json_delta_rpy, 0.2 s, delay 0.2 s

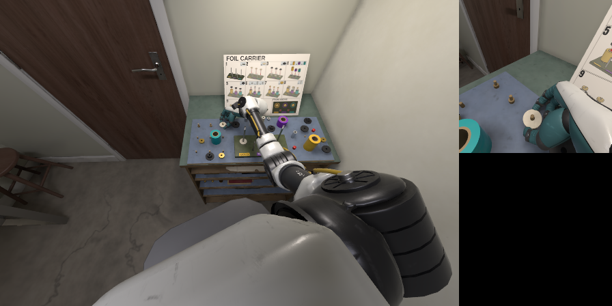R 589 -248 27, -2 55 -84, 100 3 0, 19, tips 16 23 124, 16 70 125, 7 44 70, -10 40 62, -21 39 56. Base. Camera 58 -33 672, 47 -22 -86, -42 -91 0

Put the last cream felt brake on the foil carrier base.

{"arm": {"position": {"x": -0.3, "y": 0.6, "z": 6.5}, "grip": 0.04}}
